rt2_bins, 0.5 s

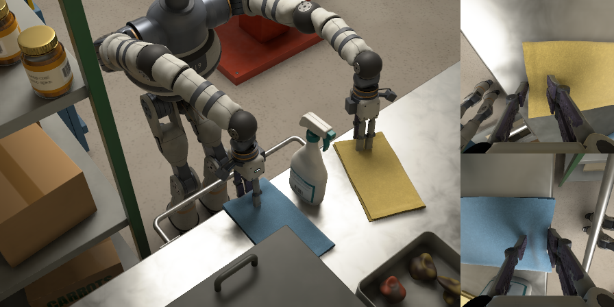R 562 -159 921, 13 0 -99, -99 0 -13, 38. L 600 195 923, 17 -7 -98, 90 -39 19, 35. Camera 1198 -656 2027, -53 37 -76, 60 80 -3

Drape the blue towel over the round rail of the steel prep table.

0 128 129 128 128 128 128 207 127 129 128 128 129 128 209
